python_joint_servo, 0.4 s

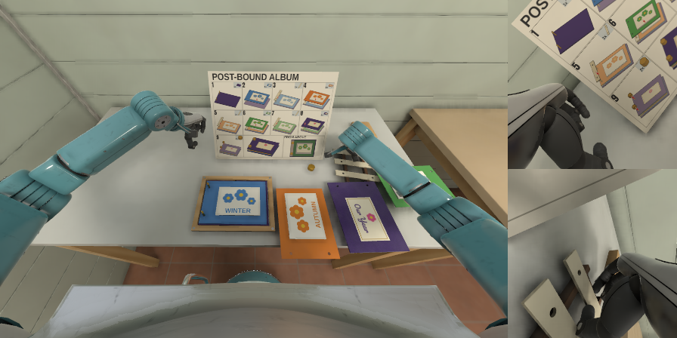R joints 45 36 -43 82 4 -81 31, 579 -397 850, -10 -52 -85, 98 -19 0, 12, tips 16 26 106, 18 63 107, 6 44 74. L joints 59 40 -55 99 40 -70 36, 578 195 932, 4 1 -100, -97 22 -4, 29, tips 16 -16 107, 16 -77 108, 6 -44 74. Torso joints 317. Base. Head 0 54. Camera 137 0 1363, 58 0 -81, 0 -100 0
right.servo_j([0.788, 0.623, -0.752, 1.433, 0.064, -1.405, 0.540])
right.gripper.move(0.012)
right.move_thumb(0.016, 0.026, 0.106)
right.move_index(0.018, 0.063, 0.107)
right.move_middle(0.006, 0.044, 0.074)
left.servo_j([1.032, 0.701, -0.959, 1.731, 0.702, -1.222, 0.632])
left.gripper.move(0.029)
left.move_thumb(0.016, -0.016, 0.107)
left.move_index(0.016, -0.077, 0.108)
left.move_middle(0.006, -0.044, 0.074)
torso.move(0.317)
base.move(0.000, 0.000, 0.000)
head.move(0.001, 0.948)

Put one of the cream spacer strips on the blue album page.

right.servo_j([0.792, 0.629, -0.748, 1.451, 0.069, -1.422, 0.534])
right.gripper.move(0.000)
right.move_thumb(0.018, 0.033, 0.104)
right.move_index(0.019, 0.055, 0.105)
right.move_middle(0.006, 0.044, 0.069)
left.servo_j([1.032, 0.701, -0.959, 1.732, 0.703, -1.222, 0.632])
left.move_index(0.016, -0.078, 0.108)
